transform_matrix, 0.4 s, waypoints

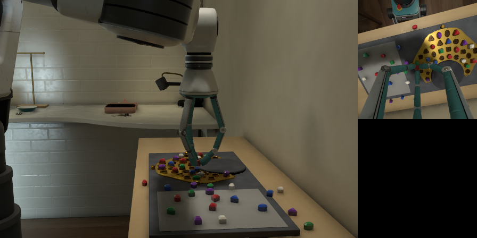R 460 73 63, 0 0 -100, 57 82 -1, 11, tips 0 -12 199, 10 6 199, -10 6 199. Base. Camera 469 -741 301, -6 98 -17, 100 6 0
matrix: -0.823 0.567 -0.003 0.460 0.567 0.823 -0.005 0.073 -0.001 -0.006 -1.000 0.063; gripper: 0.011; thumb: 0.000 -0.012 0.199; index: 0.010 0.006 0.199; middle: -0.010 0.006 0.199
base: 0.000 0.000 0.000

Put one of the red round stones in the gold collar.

matrix: -0.921 0.389 0.003 0.448 0.389 0.921 0.002 0.155 -0.002 0.003 -1.000 0.047; gripper: 0.000; thumb: 0.000 -0.008 0.198; index: 0.006 0.003 0.198; middle: -0.005 0.003 0.198
